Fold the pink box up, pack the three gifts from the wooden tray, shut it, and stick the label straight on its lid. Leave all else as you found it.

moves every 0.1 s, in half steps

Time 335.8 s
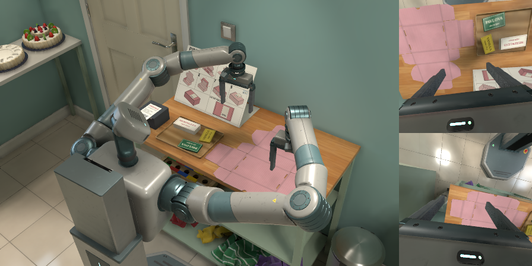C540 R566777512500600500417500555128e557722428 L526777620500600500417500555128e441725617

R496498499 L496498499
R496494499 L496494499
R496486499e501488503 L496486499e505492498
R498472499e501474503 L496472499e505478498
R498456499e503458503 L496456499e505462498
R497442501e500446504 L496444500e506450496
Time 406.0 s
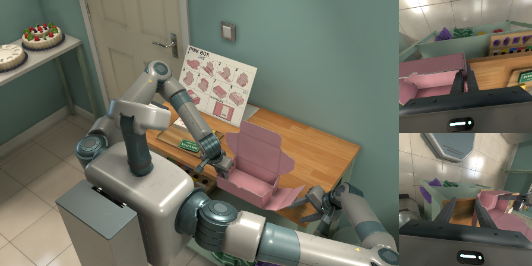C540 R571812499451578538439438548059e598739391 L508823557521594527421500561009e445715591

R478418549484504470506e520460559
R478432549482506460500e521454578
R478442549481506456503
R479450546482508453500
R478454545481506452500
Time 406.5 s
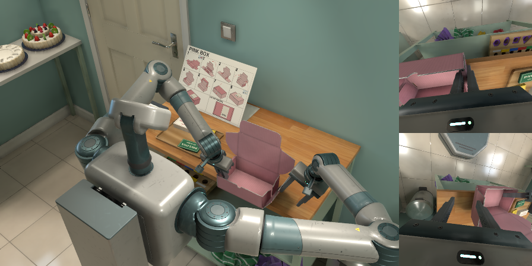C540 R567800508474592529427462557067e602731404 L508823557521594527421500561009e445715591

R475458544483506451500
R473462543483504451500
R467468545483504453500
R461474546487504455500
R448486551496504460500
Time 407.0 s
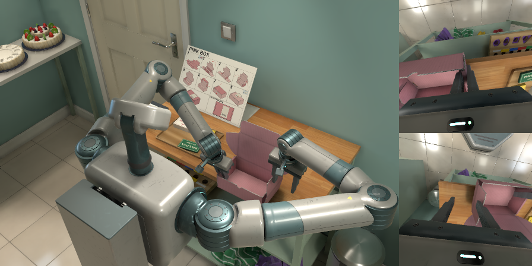C540 R562794517505598519421493561068e603724430 L508823557521594527421500561009e445715591

R438500553503502468500e478488630
R431524552511502475500e478510613
R434542549516500482500e477526596
R443560540514500487500
R453570532
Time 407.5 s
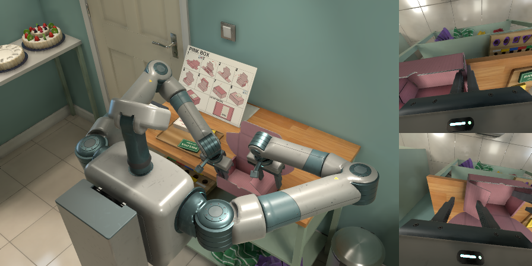C540 R550800526521595525422501562067e599725451 L508823557521594527421500562009e445715591

R467574519
R477578508502500499487
R488576497
R495570489502500499480
R502562486
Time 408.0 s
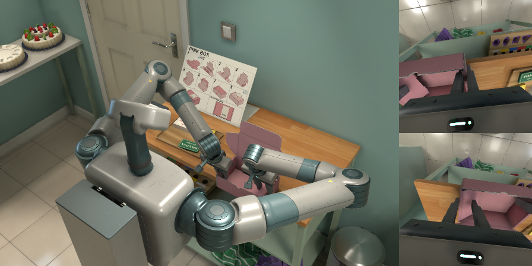C540 R547814527522594527422501562036e596735456 L508823557521594527421500562009e445715591

R504556485501498502486
R510540487
R509522490500500500490e504508485
R511506491500500500487
R514502487497500499490
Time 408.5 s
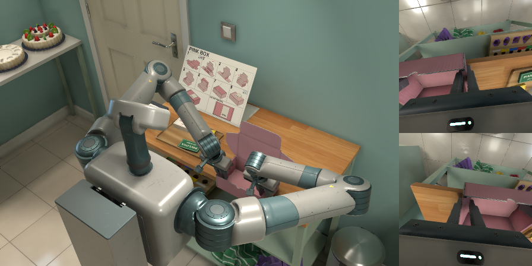C540 R548819526520594528421499562023e597739453 L508823557521594527421500562009e445715591

R514496487497500499490
R510490489497500497490
R509490492
hold
hold
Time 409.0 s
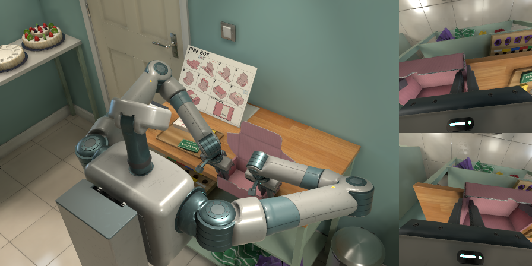C540 R550818525520594528421499562020e598738451 L509823556522594526421501562009e445715591

R502496495498500496490
R504496494
hold
hold
hold
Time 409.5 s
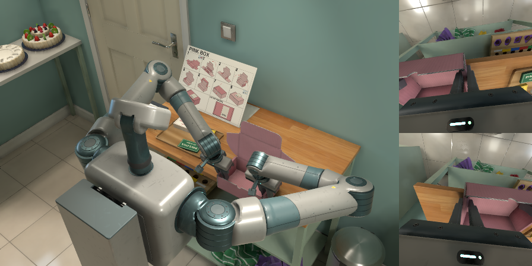C540 R550818525520594528421499562018e598738451 L509823556522594526421501562009e445715591

R503496497
R503494497
R503490497
hold
hold
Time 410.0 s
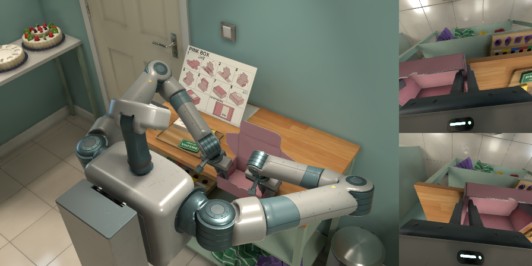C540 R550817525520594528421499562017e598737451 L509823556522594526421502562009e444715591

R503494497497500499490
hold
R501494497499500498492
R501496497499500498494
R499496498499500498494
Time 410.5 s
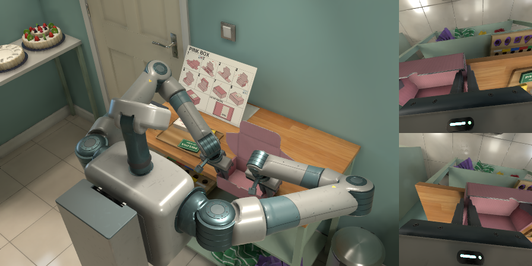C540 R550817525520594527421499562010e598737451 L509823556522594526421501562009e444715591

R499496498499500498495
R499496498499500498495
R499496498500500500495
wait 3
R499504498
R499512498
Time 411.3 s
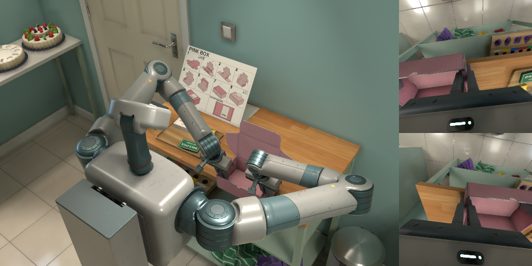C540 R550817525521594526422500562009e598737452 L509823557522594526421501562009e444715591

R499522498
R499526498
R499530498
R499538498
R499548498
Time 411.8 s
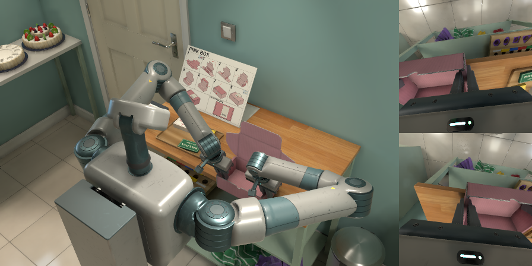C540 R550819525521594527421500562009e598739451 L508823557521594527421500561009e445715591

R499550498
R499544498
hold
R498526496498500501490
R498522496500500500500e500506500
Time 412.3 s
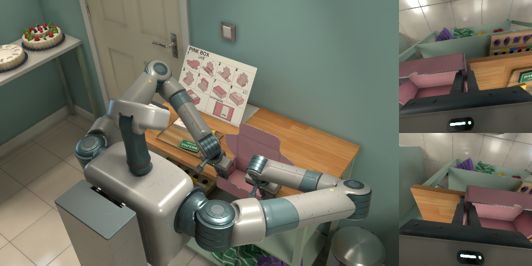C540 R550823525521594527421500562009e597742451 L508823557521594527421500562009e445715591

hold
hold
hold
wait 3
R498508496 L498498501
R500500500 L500496504
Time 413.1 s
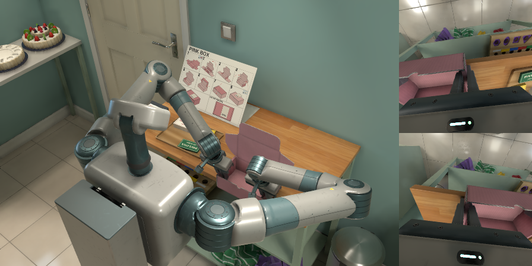C540 R550823525521594527421500562009e597741451 L508823557521594527421500562009e445715591

R505498517 L505496522
R511498539 L512496543
R516498556 L515496559
R518498566 L517496569
R519498568 L518496571e479490507
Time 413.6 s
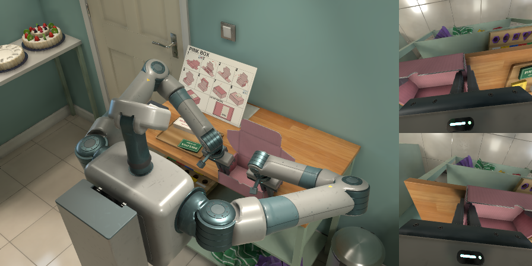C540 R552823532521594527421500562009e596740455 L511822564521594526421500562009e442714592

R520498570 L521496572
R521500567e483492545 L521496572
R522500569 L521496572
R522498569 L520498570
R520498565 L519498568
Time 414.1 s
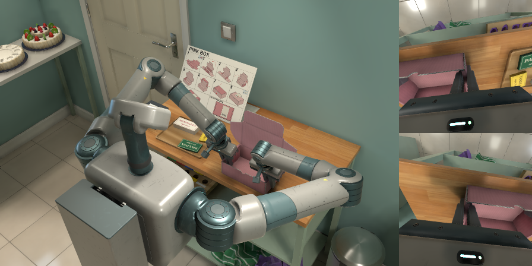C540 R556823545520594527421499562009e594739462 L515822577521594526422500562009e438712594

R515498548 L513498549
R508498527499500498517 L507498530502498499517
hold
R499498503 L501496502
hold
